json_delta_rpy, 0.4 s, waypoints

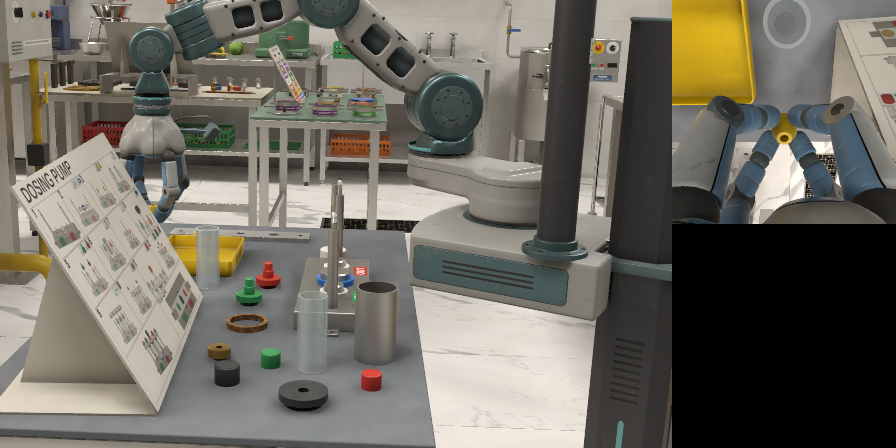R 584 259 127, 1 1 -100, 28 96 1, 18, tips 0 -18 157, 18 0 158, 0 19 157, -19 0 158. Base. Camera -407 1343 463, 49 -84 -24, -86 -51 3

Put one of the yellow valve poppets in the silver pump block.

{"arm": {"position": {"x": -157.7, "y": -36.0, "z": 25.2}, "rotation": {"roll": -0.2, "pitch": 0.5, "yaw": 0.0}, "grip": 0.02, "thumb": {"thumb_x": 0.0, "thumb_y": 7.7, "thumb_z": -3.7}, "index": {"index_x": -12.7, "index_y": 0.0, "index_z": -6.0}, "middle": {"middle_x": 0.0, "middle_y": -11.3, "middle_z": -5.6}, "ring": {"ring_x": 12.8, "ring_y": 0.0, "ring_z": -6.2}}, "base": {"forward": 0.1, "left": 0.0, "turn_left": 0.0}}
